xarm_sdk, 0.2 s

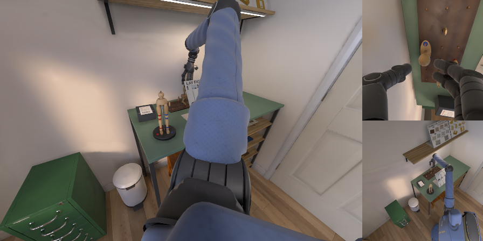R 384 -1124 165, 24 10 -97, -67 73 -9, 45, tips 0 -35 176, 15 33 178, -15 33 178. Base. Head -72 32. Camera 80 -95 460, 26 -80 -54, -95 -31 0
arm.set_servo_cartesian([383.8, -1124.4, 164.8, -174.6, 14.0, -136.1])
arm.set_gripper_position(253)
arm.move_thumb(0.0, -34.6, 176.5)
arm.move_index(15.2, 33.2, 177.7)
arm.move_middle(-15.2, 33.0, 177.7)
base.move(0.0, 0.0, 0.0)
head.move(-71.8, 32.0)

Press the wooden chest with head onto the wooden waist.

arm.set_servo_cartesian([384.5, -1124.8, 147.0, -174.6, 14.0, -136.2])
arm.set_gripper_position(257)
arm.move_thumb(0.0, -35.3, 175.7)
arm.move_index(15.2, 33.3, 177.7)
arm.move_middle(-15.2, 33.1, 177.7)
